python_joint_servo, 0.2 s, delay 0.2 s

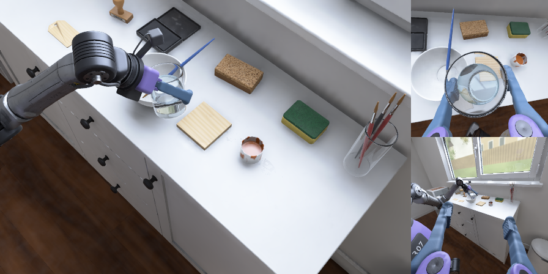R joints 34 32 -11 122 -76 65 -8, 426 -99 1118, 13 99 -7, 92 -15 -36, 100. L joints -2 49 33 118 -140 96 52, 425 582 941, 54 28 -79, 74 -60 30, 85. Torso joints 182. Camera 473 62 1638, 3 50 -87, 100 -3 2
right.servo_j([0.590, 0.556, -0.191, 2.121, -1.319, 1.138, -0.135])
right.gripper.move(0.100)
left.servo_j([-0.040, 0.855, 0.579, 2.053, -2.436, 1.670, 0.902])
left.gripper.move(0.085)
torso.move(0.182)

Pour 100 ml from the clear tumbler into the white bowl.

right.servo_j([0.588, 0.557, -0.190, 2.122, -1.318, 1.137, -0.136])
left.servo_j([-0.026, 0.833, 0.615, 2.032, -2.381, 1.676, 0.898])
left.gripper.move(0.075)
